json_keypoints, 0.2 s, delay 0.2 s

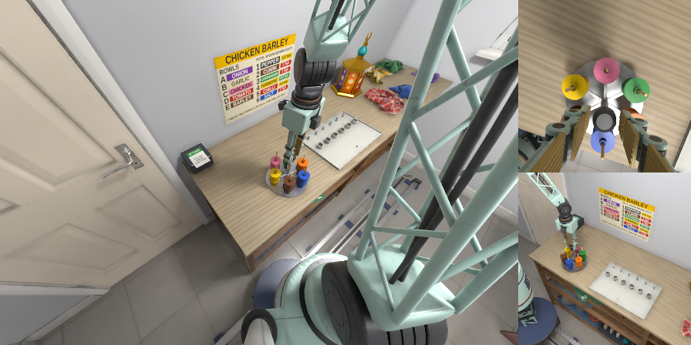R 523 32 192, 0 0 -100, 73 -69 0, 47. Base. Camera 53 205 735, 58 -4 -81, -7 -100 0
{"arm": {"points": [523.3, 31.8, 312.5, 499.0, 54.7, 192.5, 547.4, 8.9, 192.5]}, "base": [0.0, 0.0, 0.000]}

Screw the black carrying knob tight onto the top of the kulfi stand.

{"arm": {"points": [523.3, 31.8, 312.5, 490.1, 34.8, 192.5, 556.4, 28.7, 192.5]}, "base": [0.1, 0.0, 0.000]}
